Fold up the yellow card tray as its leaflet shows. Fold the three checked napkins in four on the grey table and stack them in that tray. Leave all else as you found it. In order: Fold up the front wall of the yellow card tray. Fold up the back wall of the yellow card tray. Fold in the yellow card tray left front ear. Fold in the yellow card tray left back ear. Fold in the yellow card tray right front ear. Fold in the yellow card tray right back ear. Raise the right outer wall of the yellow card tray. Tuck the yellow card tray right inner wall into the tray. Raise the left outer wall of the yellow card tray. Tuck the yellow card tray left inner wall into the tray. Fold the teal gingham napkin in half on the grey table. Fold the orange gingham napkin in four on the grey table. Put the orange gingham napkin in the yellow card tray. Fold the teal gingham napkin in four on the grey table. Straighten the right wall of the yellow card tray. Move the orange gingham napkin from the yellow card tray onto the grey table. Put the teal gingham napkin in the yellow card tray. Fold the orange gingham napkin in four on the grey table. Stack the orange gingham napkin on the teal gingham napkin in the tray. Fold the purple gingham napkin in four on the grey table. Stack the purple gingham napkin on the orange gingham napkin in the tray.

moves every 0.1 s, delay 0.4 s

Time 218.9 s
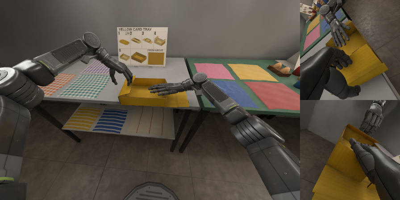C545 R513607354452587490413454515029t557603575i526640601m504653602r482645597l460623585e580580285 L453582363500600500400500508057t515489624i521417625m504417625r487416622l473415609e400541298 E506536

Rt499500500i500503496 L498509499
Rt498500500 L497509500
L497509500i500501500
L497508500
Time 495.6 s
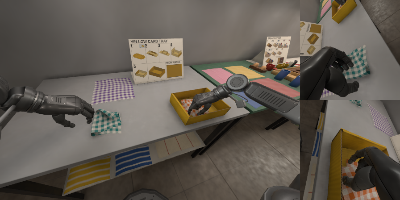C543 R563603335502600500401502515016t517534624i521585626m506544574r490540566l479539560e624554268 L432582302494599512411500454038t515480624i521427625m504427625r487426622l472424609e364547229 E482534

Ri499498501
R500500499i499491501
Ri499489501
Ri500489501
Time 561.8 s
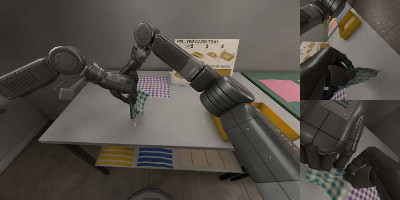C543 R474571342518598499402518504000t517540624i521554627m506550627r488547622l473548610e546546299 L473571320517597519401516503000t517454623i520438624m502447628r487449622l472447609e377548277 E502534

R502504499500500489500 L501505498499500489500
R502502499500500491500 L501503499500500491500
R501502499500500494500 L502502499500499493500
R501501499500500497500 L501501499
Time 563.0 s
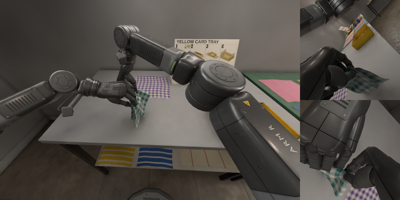C543 R475574342547588498412547503000t517540624i521554627m506550627r488547622l473548610e531535296 L474575320546587519411546502000t517453623i520438624m502447628r487449622l472447609e371560268 E502534

hold
hold
hold
hold
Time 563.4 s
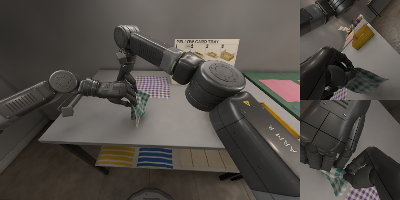C543 R475574342547588498412547503000t517540624i521554627m506550627r488547622l473548610e531535296 L474575320546587519411546502000t517453623i520438624m502447628r487449622l472447609e371560268 E502534

R502498499501500503500 L502498498500500503500
R503498499501500507500e517498503 L503497498500501507500
R505497499501500512500 L504496498500501511500
R506496499500500515500 L505495499500500515500e509480514
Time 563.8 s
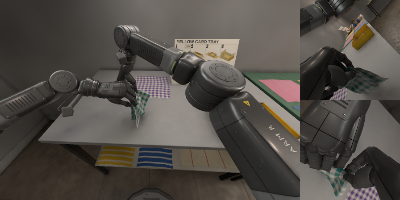C543 R475574342547588498412547503000t517540624i521554627m506550627r488547622l473548610e531535296 L474575320546587519411546502000t517453623i520438624m502447628r487449622l472447609e371560268 E502534

R506496499500500517500e535508505 L505495499501500517500e512477516
R505495499501500518500 L505495499501500519500
R505494499501500519500 L505495498501500519500
R505496498501500520500 L505496498501499520500
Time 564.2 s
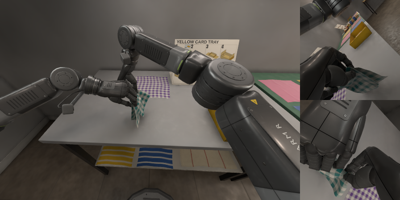C543 R475574342540592499408540504000t517540624i521554627m506550627r488547622l473548610e538535297 L474575320539590519408539503000t517454623i520438624m502447628r487449622l472447609e373557271 E502534

R506496499501500520500 L505496499501499520500
R507497499501500520500 L505497499501500519500
R507498499500500520500 L506497499501500519500
R506499499500500519500 L506499499501500519500t503467481
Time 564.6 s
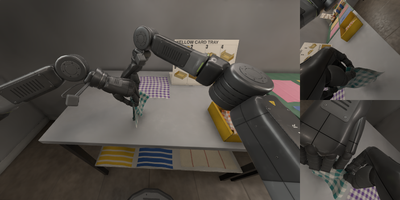C543 R476573342518598500402518504000t517540624i521554627m506550627r488547622l473548610e551539299 L475574320517597520401516504000t517453623i520438624m502447628r487449622l472447609e378549278 E502534

R506500499501500519500 L506499498501500520500e528475515
R507500499501500519500 L506500498501500520500
R507500498501500520500 L506499498501500519500
R507499499501500520500 L506499498500500519500
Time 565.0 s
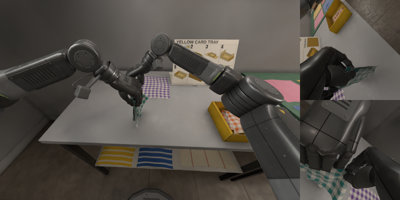C543 R477573342494600501400494504000t517540624i521554627m506550627r488547622l473548610e564548298 L476573320494598521400494504000t518453623i520438624m502447628r487449622l472447609e387540285 E502534

R506500499501500519500 L505500498500499518500
R505501499500500517500 L505500499501500517500
R504500499500500514500 L504501499501500513500
R503500499501500510500 L503500498501500510500
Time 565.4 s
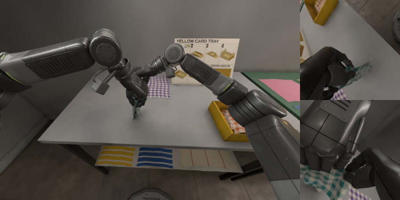C543 R478572341466594502406466504000t517540624i521554627m506550627r488547622l473548610e574559296 L477572320466592522407465504000t518452623i520437625m502447628r487449622l472447609e398531290 E502534

R502499499501500506500
hold
hold
hold
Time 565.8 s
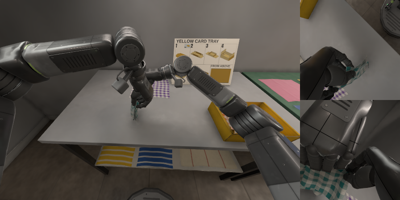C543 R479573341446584502416446503000t517540624i521553627m506550627r488547622l473548610e578571292 L478573320447582522417445503000t518452623i520437625m502447628r487449622l472447609e409526294 E502534

hold
hold
hold
L500499499500500501500
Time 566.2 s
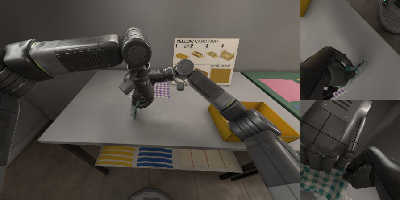C543 R479572341441581503419441503000t517540624i521553627m506550627r488547622l473548610e579574291 L478573320443579522419441503000t518452623i520437625m502447628r487449622l472447609e412525295 E502534

hold
hold
hold
hold
R504501499 L504501498
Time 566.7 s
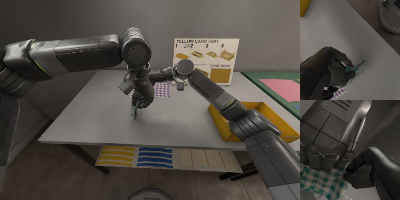C543 R479572341442581503419441503000t517540624i521553627m506550627r488547622l473548610e579574291 L478573320443579522419441503000t518452623i520437625m502447628r487449622l472447609e412525295 E502534

R508504499 L509504498
R514508499 L515508498
R519511499e512505492 L519510498e516502505
R523512499 L522512498e519503506
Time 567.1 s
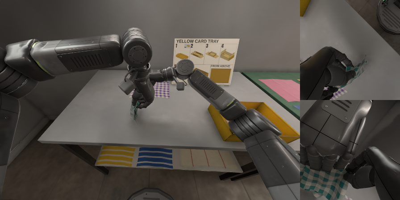C543 R479572341442581503419441503000t517540624i521553627m506550627r488547622l473548610e579574291 L478573320442579522420440503000t518452623i520437625m502447628r487449622l472447609e412524295 E502534

R525512499 L524512498e522502506
R526514499 L525512498
R528513500 L527511499
R529512500 L528511500
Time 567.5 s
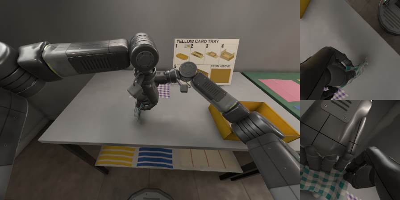C543 R483575341442581503419442503000t517540624i521553627m506550627r488547622l473548610e582576289 L482575320442579522420440503000t518452623i520437625m502447628r487449622l472447609e417525297 E502534

R527509499 L527510499
R526513498499500499500 L526510497500500499500
R527514498499500498500 L526511497500500498500
R528511500500500498500 L527511499500500497500
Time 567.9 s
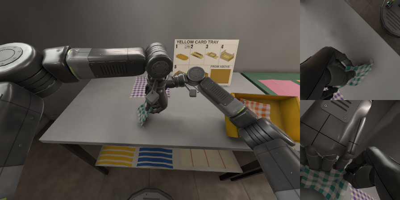C543 R494581341442581503419442503000t517540624i521553627m506550627r488547622l473548610e588579286 L492581320442579522420440503000t518452623i520437625m502447628r487449622l472447609e426527300 E502534

R526510499500500497500e513498491 L525510498500500497500
R523510498500500497500e512497491 L523510497500500497500
R524510498500500496500 L523510497501500496500
R524510498500500496500 L523510498501500495500
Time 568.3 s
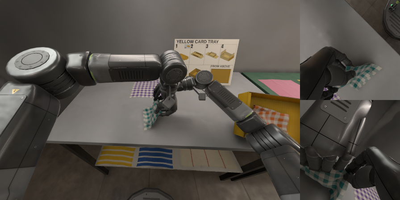C543 R504585341442582502418442503000t517540624i521553627m506550627r488547622l473548610e593581281 L502586319443579522419441503000t518452623i520437625m502447628r487449622l472447609e435530301 E502534

R524511499500500494500 L523511498500500494500e514508501
R523511499500500491500 L523510498500500491500e508508501
R523509499500500488500 L522509498500500488500
R521508499500500487500 L520509498500500487500
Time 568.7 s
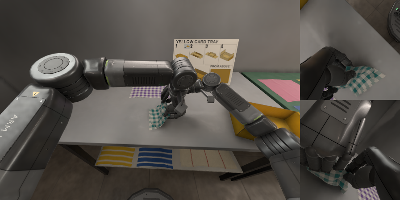C543 R514590340445584502416445503000t517540624i521553627m506550627r488547622l473548610e598581277 L512590319446581522417444503000t518452623i520437625m502447628r487449622l472447609e442533302 E502534

R519508499500500488500 L518508498499500488500
R515506499500500490500 L515506498499500490500
R512504499500500492500 L511504499500499492500
R506501499500500495500 L506502498500499495500
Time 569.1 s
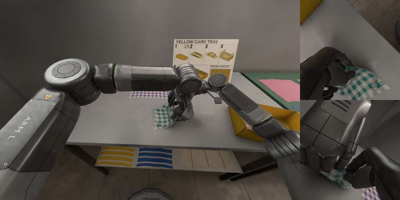C543 R523595340455589502411455503000t517540624i521553627m506550627r488547622l473548610e601579275 L522595319456587522411454503000t518452623i520437625m502447628r487449622l472447609e445537302 E502534

hold
R499499500
R499499500500500500500
L499499499
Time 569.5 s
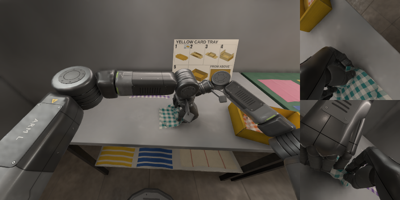C543 R531598340468595502405468503000t517540624i521554627m506550627r488547622l473548610e603576275 L529599318468592521406466503000t518452623i520437625m502447628r487449622l472447609e445541303 E502534

R498498500500500499500 L498498499500500498500
R497495500500500496500 L497495499500500496500
R496492500500500493500 L496492499500500493500
R495489499500500490500 L495489499500500490500
R494487499500500488500 L494487499500500488500
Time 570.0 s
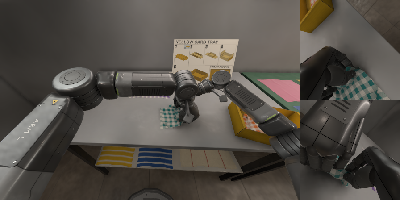C543 R531598340469595501405469504000t517540624i521554627m506550627r488547622l473548610e604575275 L530599318469593521405468503000t518452623i521437625m502447628r487449622l472447609e445542303 E502534

R493485500500500487500 L493486499500500487500
R493485500500500486500 L494485499500500486500e475506500
R495485499500500486500e490478513 L495485499499500486500e476505499
R497485499500500487500 L497485499499500487500
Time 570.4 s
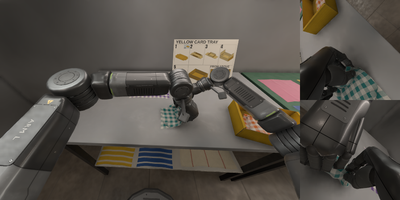C543 R531596340477597501403477504000t517540624i521554627m506550627r488547622l473548610e602572277 L529597318477595521403476503000t518452623i521437625m502447628r487449622l472447609e439543304 E502534

R498483499500500487500 L498485498500500488500
R498485499500500488500 L499486498500500488500
R499485499500500488500 L500485499500500488500
R501486500500500488500 L501486499499500489500
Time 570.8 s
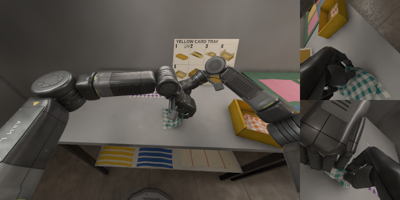C543 R530591339495600500400495504000t517540624i521554627m506550627r488547622l473548610e599564282 L528591318495598521400495503000t518452623i521437625m502447628r487449622l472447609e429545303 E502534

R503487500500500489500 L502487499499500490500
R503489499500500492500 L503490499500499491500
R503492499500500494500 L503492498500499493500
R502495499500500495500 L502495498500500496500
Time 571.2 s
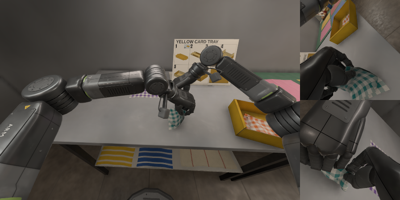C543 R530585339512599500401512504000t517540624i521554627m506550627r488547622l473548610e595557286 L529586318512597520401511504000t518452623i521437625m502447628r487449622l472447609e422548303 E502534

hold
hold
hold
hold
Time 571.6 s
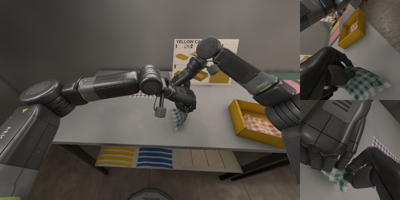C543 R532581339523597499403523504000t517540624i521554627m506550627r488547622l473548610e592552288 L530582318523595520403523503000t518452623i521437625m502448628r487449622l472447609e419551302 E502534

hold
R499499499
L499499498
R500501498 L500501497
R500503497 L500503496
R501505495 L501504495
R501505494 L501504493
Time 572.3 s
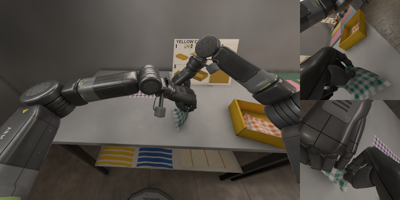C543 R532580339527596499404527504000t517540624i521554627m506550627r488547622l473548610e592551288 L531581318525595520403525503000t518452623i521437625m502448628r487449622l472447609e419551302 E502534

R501503492 L501503490
R500501490 L500502489
R499500488 L499500488
R499500488 L499500488
